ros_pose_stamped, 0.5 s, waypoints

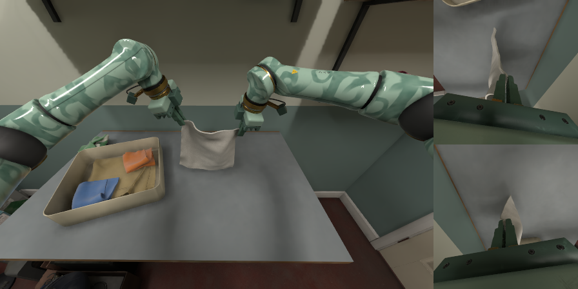R 584 -86 256, 27 16 -95, -95 -8 -29, 3. L 589 122 300, 28 -30 -91, 94 -12 32, 5. Base. Head 0 40. Camera 154 0 558, 77 0 -64, 0 -100 0
right_pose: {position: {x: 0.5841, y: -0.0863, z: 0.2556}, orientation: {x: -0.735, y: 0.660, z: -0.050, w: 0.151}}
right_gripper: {position: 0.0028}
left_pose: {position: {x: 0.5885, y: 0.1216, z: 0.2997}, orientation: {x: 0.748, y: 0.631, z: 0.010, w: 0.207}}
left_gripper: {position: 0.0051}
base: {forward: 0.0000, left: 0.0000, turn_left: 0.000}
head: {pan: 0.001, tilt: 0.698}

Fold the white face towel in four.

right_pose: {position: {x: 0.6179, y: -0.0861, z: 0.2782}, orientation: {x: -0.704, y: 0.683, z: -0.139, w: 0.134}}
right_gripper: {position: 0.0000}
left_pose: {position: {x: 0.6163, y: 0.1327, z: 0.2765}, orientation: {x: 0.695, y: 0.666, z: -0.003, w: 0.271}}
left_gripper: {position: 0.0067}
base: {forward: -0.0001, left: -0.0001, turn_left: 0.000}
